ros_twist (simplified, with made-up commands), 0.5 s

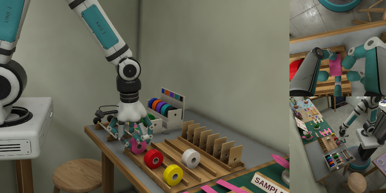R 432 33 40, 8 3 -100, 70 71 8, 48, tips 0 -17 143, 25 -8 109, 16 22 109, -30 42 148, -26 -9 108. Base. Camera 300 -808 448, 19 94 -28, 98 -18 4

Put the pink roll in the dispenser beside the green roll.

twist: {linear: {x: 0.002, y: 0.000, z: 0.086}, angular: {x: 0.00, y: 0.00, z: 0.00}}
gripper: {position: 0.033}
thumb: {thumb_x: 0.000, thumb_y: 0.007, thumb_z: -0.005}
index: {index_x: 0.000, index_y: 0.000, index_z: 0.000}
middle: {middle_x: 0.000, middle_y: 0.000, middle_z: 0.000}
ring: {ring_x: 0.000, ring_y: 0.000, ring_z: 0.000}
little: {little_x: 0.000, little_y: 0.000, little_z: 0.000}
cmd_vel: {linear: {x: 0.000, y: 0.000}, angular: {z: 0.000}}
